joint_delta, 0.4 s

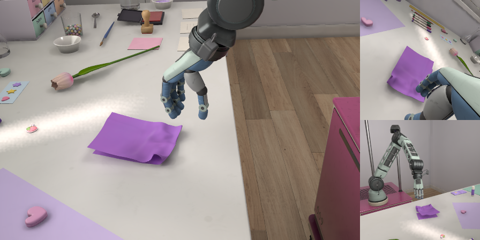R joints -87 31 -76 120 26 32 26, 757 139 820, -14 12 -98, 89 -42 -18, 40, tips 12 13 105, 17 66 105, 4 66 105, -11 66 102, -23 68 92. Camera 732 734 1182, 6 -84 -54, -100 -4 -4

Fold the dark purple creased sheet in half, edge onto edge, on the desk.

R536495524479497499475540t501477499i500521500m500524500r501521500l500519494
